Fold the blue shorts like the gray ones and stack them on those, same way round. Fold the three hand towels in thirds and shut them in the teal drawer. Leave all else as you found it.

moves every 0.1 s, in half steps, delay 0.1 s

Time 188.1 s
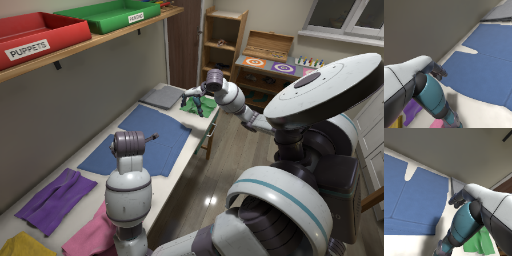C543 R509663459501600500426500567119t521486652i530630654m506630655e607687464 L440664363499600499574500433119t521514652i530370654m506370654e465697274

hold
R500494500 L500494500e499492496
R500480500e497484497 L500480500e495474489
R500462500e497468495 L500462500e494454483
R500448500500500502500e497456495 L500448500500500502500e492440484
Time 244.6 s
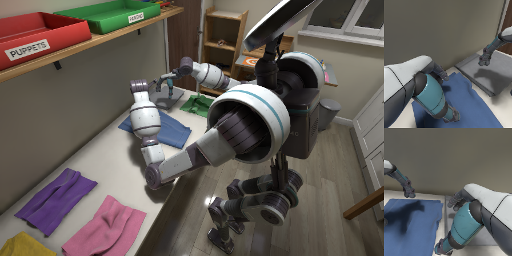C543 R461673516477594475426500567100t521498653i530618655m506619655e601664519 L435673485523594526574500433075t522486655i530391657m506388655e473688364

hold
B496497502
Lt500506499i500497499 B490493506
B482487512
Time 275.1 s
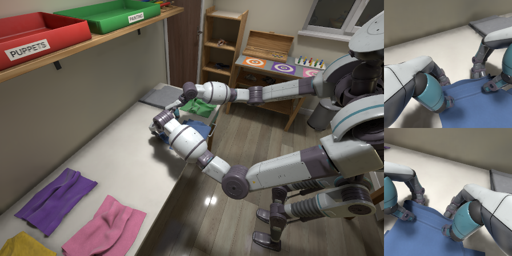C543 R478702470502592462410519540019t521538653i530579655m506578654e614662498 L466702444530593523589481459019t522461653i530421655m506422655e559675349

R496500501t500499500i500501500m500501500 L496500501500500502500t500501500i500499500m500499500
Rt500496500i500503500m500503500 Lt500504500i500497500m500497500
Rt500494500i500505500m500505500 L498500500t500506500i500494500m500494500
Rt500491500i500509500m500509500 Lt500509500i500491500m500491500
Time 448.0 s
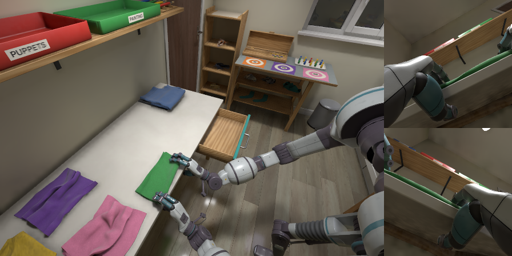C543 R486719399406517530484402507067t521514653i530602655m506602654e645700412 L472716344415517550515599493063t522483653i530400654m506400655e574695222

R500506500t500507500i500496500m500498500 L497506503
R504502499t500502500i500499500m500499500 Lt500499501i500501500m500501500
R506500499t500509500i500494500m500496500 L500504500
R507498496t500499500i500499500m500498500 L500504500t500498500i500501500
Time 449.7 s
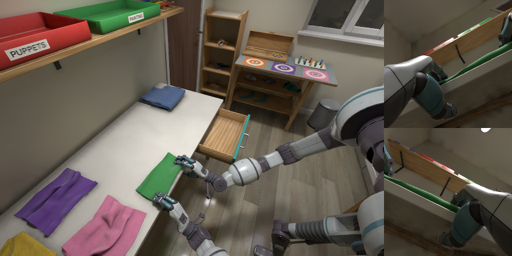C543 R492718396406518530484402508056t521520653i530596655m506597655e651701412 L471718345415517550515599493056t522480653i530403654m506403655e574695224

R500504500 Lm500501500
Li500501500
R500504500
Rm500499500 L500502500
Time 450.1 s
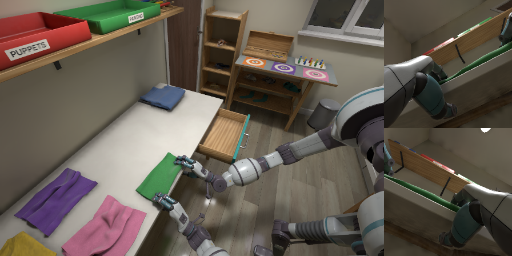C543 R492719396406518530484402507056t521520653i530596655m506597655e650701412 L471718345415517550515599493056t522480653i530403655m506403655e574696224

R500504500 Li500502500m499502500
hold
hold
R500502500 L500502500
R500504500m500498500 Lm500501499
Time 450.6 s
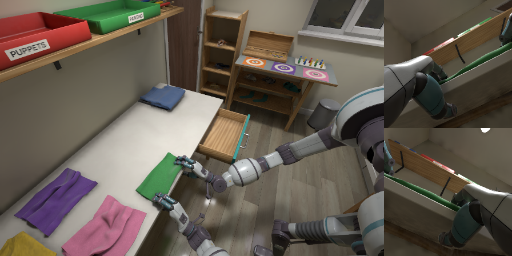C543 R492720396406518530484402507056t521520653i530597655m506597655e650701412 L471718345415517550515599493056t522480653i530404655m505404655e574696224

Ri500499500 Lm501501499
Rm500497499
L500502500
Lm500502500
Ri500498499
hold
Rm500497499
R503502497i500498500 L504502499
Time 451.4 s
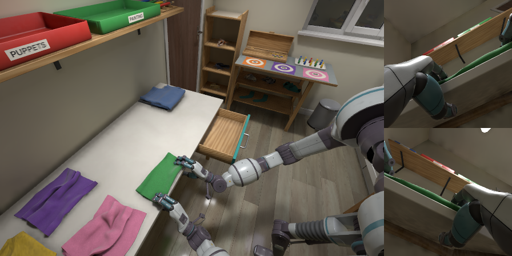C543 R492720396406518530484402507056t521520653i530597654m506597654e650701412 L471718345415517550515599493056t522480653i530404655m506403654e574696224

R509502496 L509502496
R518502491 L515502494
R524502490m500497500 L520500491
R528502487 L524500490m500503499
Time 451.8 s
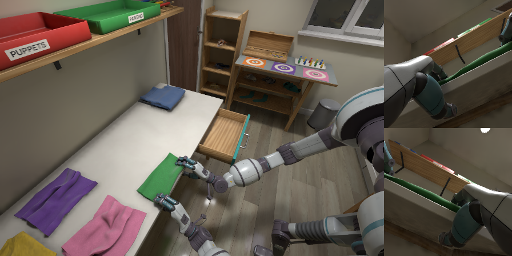C543 R496720395406518530484402508056t521520653i530596654m506597654e653701412 L474718344415517550516599493056t522480653i530403655m506403655e575696222

R528502489i500498501 L526502487i500503499
R530502488 L526502487
R530502488m500496499 L524502488
R526502487 L522502490
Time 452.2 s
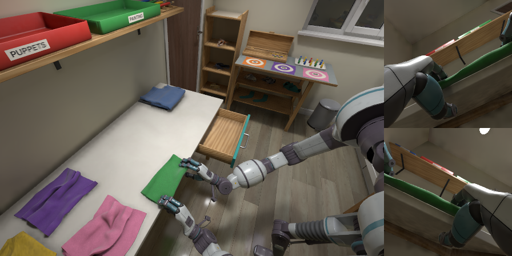C543 R501720392406518530484402508056t521520653i530596655m506597655e658702412 L479718341415517549515599493055t522480653i530404654m506404654e578695218

R518502491i500498499 L517502494
R511504495 L509502496i499502500
Lm500502500
Li500501501
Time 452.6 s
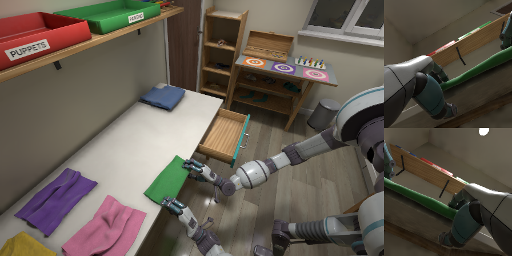C543 R504720391406518530484402507055t521520653i530596655m506596654e660702412 L481718340415517550515599493055t522480653i529404654m506404654e579695217

L500502500
hold
Rt500503500i500497500m500499500 Lt500498500i500503500m500504500
R502500500t500506500i500496500m500498500 L500500500t500494499i500505499m500502499
R503498497t500501500i500499500m500499500 L502498500t500499500i500502500m500501500
R505496497t500502500i500497500m500499500 L501496498t500497500i500504500m500504500
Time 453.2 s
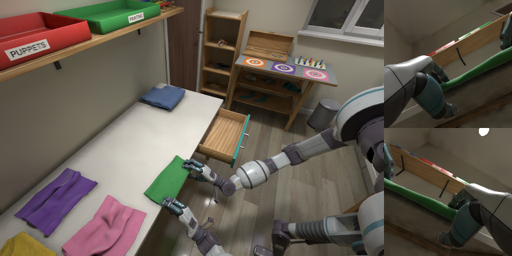C543 R504719391406518530484402507052t522523653i530595655m506597655e660702412 L482718340415517550515599493051t522477653i530406655m506404654e580695217

R506496499t500504500i500495500 L503496497t500497500i500505500m500505500
R504496499t500504500 L503494497t500496500i500506500
R504494499t500504500i500495500 L504496499t500496500i500506500m500506500
R504494499t500504500i500494500 L504496499t500497500i500506500m500505500
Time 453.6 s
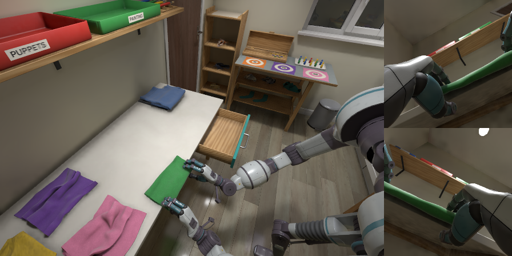C543 R505719391406518530484402508047t522526653i530592655m506596655e662702412 L482717340415517550515599493045t522474653i530410655m506408655e580695216

R504494499i500494500 L504494499t500497500i500507500m500505500
R504494499t500504500i500494500 L501494498t500497500m500506499
R502494500t500504500i500494500 L500494500t499497500i500507499m500506499
R502494500i500494500 L502494500t499496500m500505500
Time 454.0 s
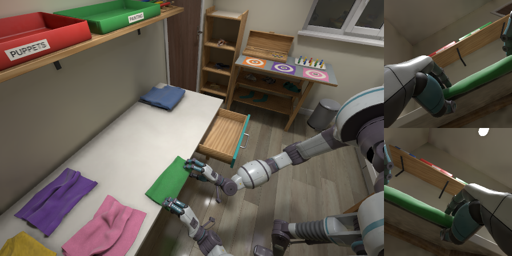C543 R506717390406518530484402507040t522530653i530585655m506596655e663701413 L483715339415517550515599493035t522471653i530416655m506414655e580694215

R500494500t500504500i500493500 L502494500t500494500i500507500m500505500
R502494500t499504500i500493500 L502496500t500496500i500505500m500505500
R501494498t499506500i500493500 L500494500t500494500i500505500m500505500
R502494500t500504500i500494499 L500494500i500505500m500505500
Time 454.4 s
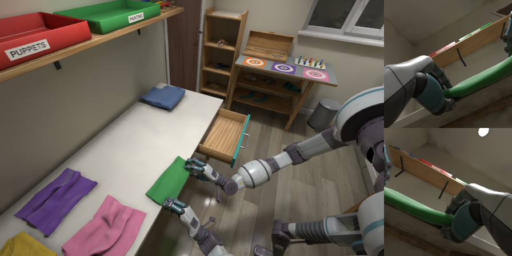C543 R506716390406518530484402507032t521534653i530579655m506596655e663701413 L483714339415517550516599493024t522466653i530422655m506420655e580694214

R500494500t500506500i500493499 L500494500t500494500i500506500m500505500
R500494500 L500494500m500506500
R502494500t500505500i500493500 L500494500t500495500i500507499m500506500
R502496500t500506499i500492499 L501494498t500495500i500507500m500506500
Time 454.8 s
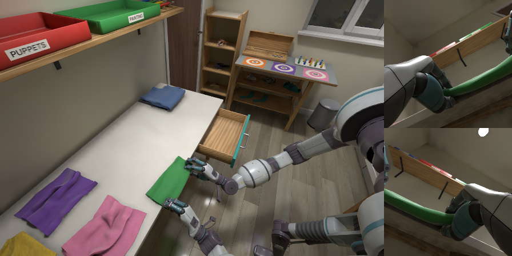C543 R506714390406518530484402508026t521538654i530574655m506596655e663701413 L483713339415517550516599493015t522461653i530427655m506424655e580694214

R502496500t500507499i500492499 L501494498t500494499i500507499m500507499
Rt500507499i500497499 Lt500493499i500508499m500507499
Rt501512496i499490496m500496499 Lt500497499i500509498m500507499
Rt502526491i499480492m500491498 Li500504499m500507499
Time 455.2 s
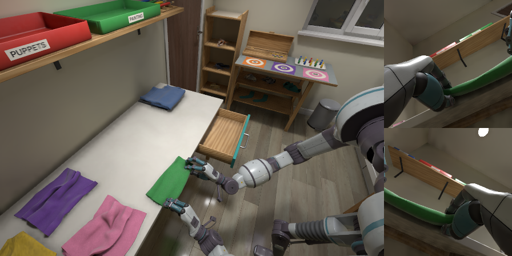C543 R507713390406518530484402507023t522540654i530571656m506596655e664701413 L484712339415517550515599493009t522460654i530431656m505430655e581694213

Rt504537484i499472488m500487497 Lt500493498i500506498m500503498
Rt504536484i499472488 Lt502477493i499514494m501507496
Rt504535484i499472488m500493498 Lt503464487i499523490m501511494
Rt505535484i501471488 Lt504459483i498527487m501514493
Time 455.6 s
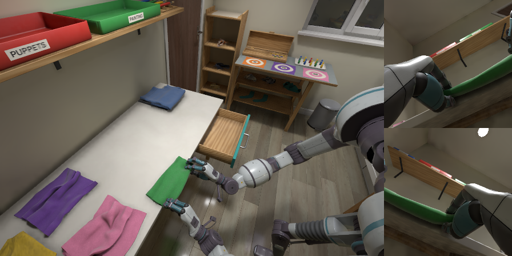C543 R507713390406517530484402508011t521545653i528570655m506583652e664701413 L484712339415517550515599493005t522459654i530434655m506432655e581694213

Rt505536484
Ri499470487m500497500 L498502500
Ri500470487 Lt505462483i499528487
Rt505537483i500469486
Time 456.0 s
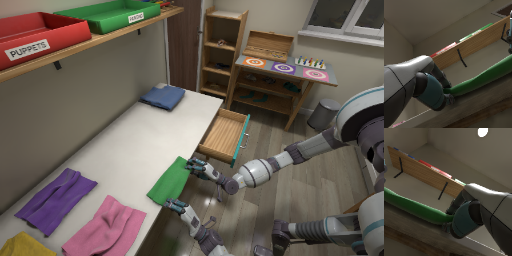C543 R507713390406517530484402508009t522545653i530569656m506581652e664701413 L484712339415517550515599493002t522456653i530434655m505434654e581694213

Rt504538483i498468486m500497499
R500494500501502498500 L500494500500500498500t504461483m502513494
R500484500500502494500 L502486500499500494500
R501474498498500492500t504539483i497468486m500497499 L501476498498498492500
R502470500498500492500 L502470500498500492500i499529487
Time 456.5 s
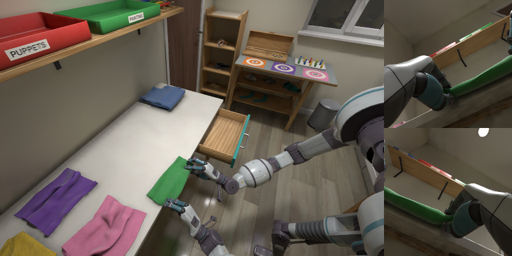C543 R507712390407519530483402508008t522545653i531569656m506580651e665701413 L484710339415518549517598492002t521456653i530434655m505435655e581693212

R503464503495500487500t504539482 L502464501495500487500
R501458506493500479500t504540481i497467485m500497499 L501460504491500480500m502513494
R502452510490500476500 L502452510490500476500t505459482m502513493
R504448516490500476500 L503448514490500476500
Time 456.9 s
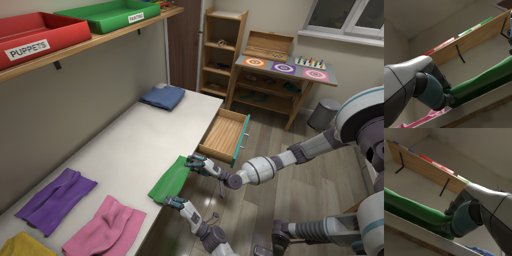C543 R507704390410531529471405512008t522545654i531568656m506578651e671701412 L484703340418531548529595487001t521457654i529435655m505436655e585693208

R505446521489500474500t505541481 L505444519490500476500
R506444523489500474500 L505444521490500476500
R510446524490500476500m500498500 L508444525490500476500
R513448528490500478500t505542481 L511446528490500478500
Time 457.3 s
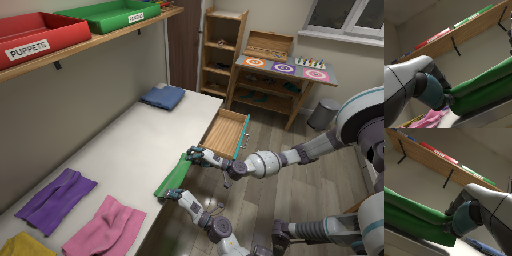C543 R508694394417549526455413520007t521544654i530567656m506578651e673700415 L486692344425548545545587481001t521458654i529436655m506436654e584693209

R517448535490500478500 L515448535490500478500
R521448540492500475500 L521450540490500478500
R526450545492498475500m501498500 L524446545490502478500e428482533
R528450546490498478500 L529448548490502478500m501512494e431486544
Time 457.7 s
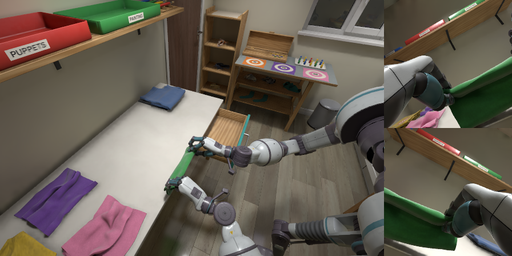C543 R512685401424561523444421525007t521544654i530567656m506577651e672694426 L489684350432561542556579476001t521458654i529436655m506437654e575691212

R521466534494500483500 L521464534492500484500
R510486516t505543481m500498499 L510486516
R500498502 L500498500i499528487
hold
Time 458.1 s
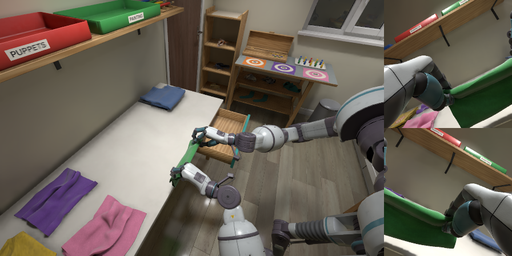C543 R516678408431570519436429529007t521544654i530567656m506576651e672684439 L493677357440570538565571472001t521458654i529436655m506437654e566690219

hold
hold
hold
R501500504
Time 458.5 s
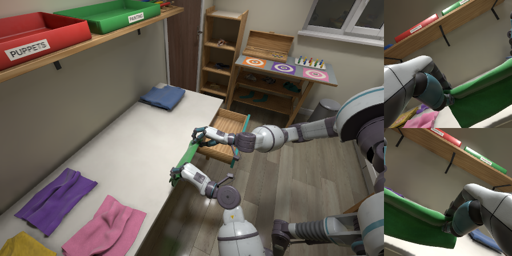C543 R516678407431570520436429529007t521544655i530567656m506576651e672684438 L493677357440570538564571472001t522458654i530436655m506437654e566690219

hold
hold
hold
hold
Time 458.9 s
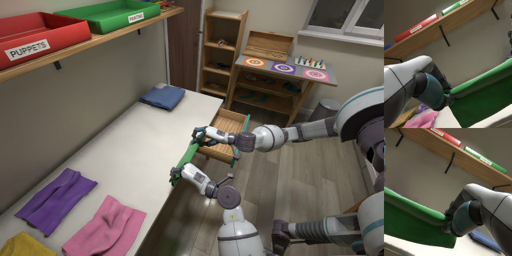C543 R516678408431570520436429529007t521544655i530567656m506576651e672684439 L493677357440570538564571472001t522458654i530436655m506437654e566690219

B500499500
B500496500
B499493500
B499489500
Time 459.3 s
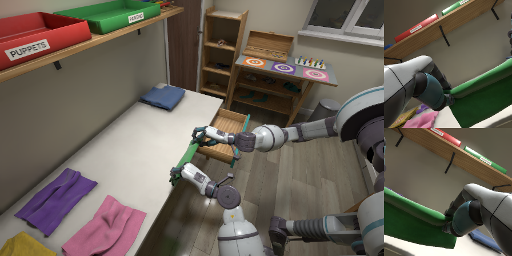C543 R516678408431570520436429529007t521544655i530567656m506576651e673684440 L493677357440570538565571472001t522458654i530436655m506437654e566690220

B499486500
B499484500
B498481500
B498478500
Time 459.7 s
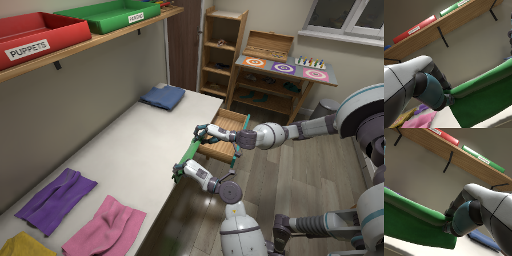C543 R519678413431570520436429529007t521544655i530567656m506576651e675684444 L496677362440570538564571472001t522458654i530436655m506437654e569690224

B498476500
B498474500
B497471501
B497469501
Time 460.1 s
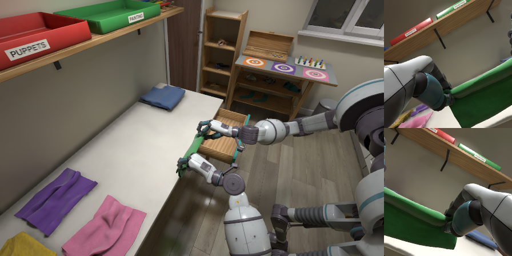C543 R524678423431570520436429529007t521544655i530567656m506576651e681684455 L501677372440570538564571472001t522458654i530436655m506437654e575690236

B497467500
B497465500
B497463500
B497462500
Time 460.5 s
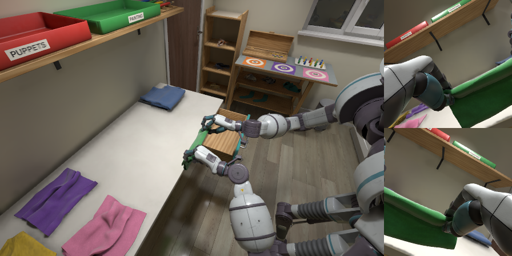C543 R530678433431570520436429529007t521544655i530567656m506576651e686684464 L507677382440570538565571472001t522458654i530436655m506437654e580690245

B497461500
B496460501
B496460501
B496459500
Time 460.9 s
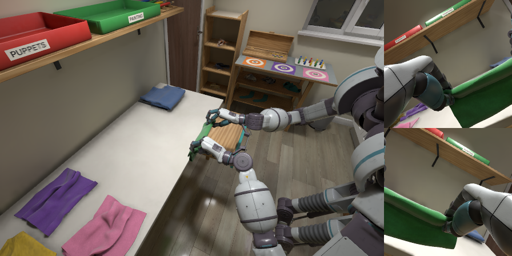C543 R538678449431570519436429528007t521544655i530567656m506576651e695684482 L516677398440570538565571472001t522458654i530436655m506437654e590690263

B497459500
B497458500
B497459501
B496459500
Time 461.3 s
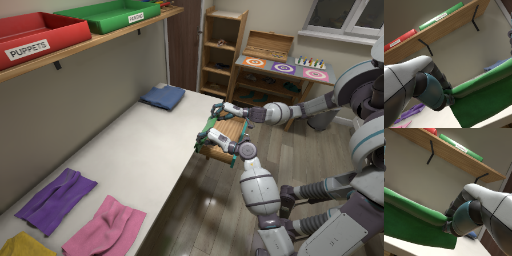C543 R547678464431570519436429528007t521544655i530567656m506576651e704684498 L524677413440570538565571472001t522458654i530436655m506437654e598690278

B496460500
B496460500
B497461501
R500502500 B497463501
